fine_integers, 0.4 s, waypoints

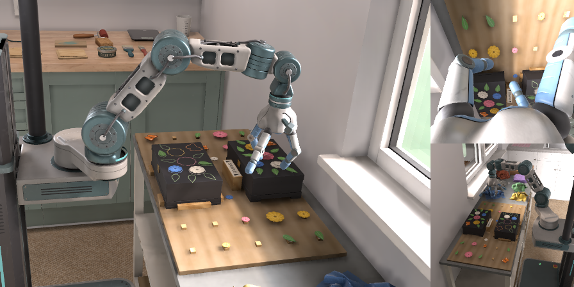R 568 -236 213, -1 1 -100, -66 75 2, 55, tips 0 -37 157, 124 0 138, 0 37 157, -124 0 138. Base. Camera 45 -1431 837, 26 87 -42, 96 -26 7
56789,-23555,21309,11070,-29301,-205,5533,0,-3715,15739,12412,0,13805,0,3718,15746,-12391,0,13811,0,0,0

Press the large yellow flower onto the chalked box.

60033,-23983,7629,11087,-29376,-52,5550,0,-3799,15808,12358,0,13841,0,3729,15741,-12384,0,13819,1,0,-3
